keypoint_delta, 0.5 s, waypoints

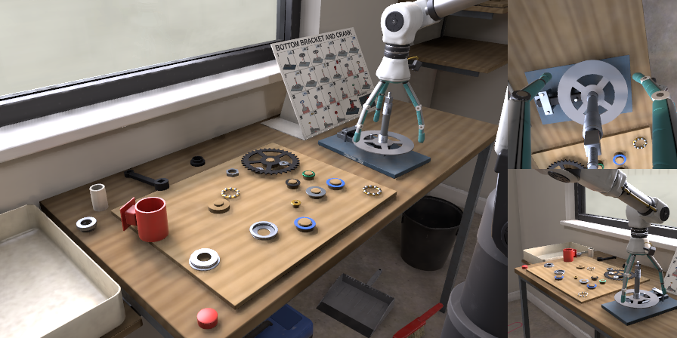R 356 456 1104, 0 100 0, -2 0 -100, 175, tips 0 -96 199, 83 48 200, -83 48 199. Base. Camera 532, 0 46 89, 100 0 0

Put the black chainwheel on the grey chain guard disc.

R500480500500501496500500505t500505500i497499500m504498500
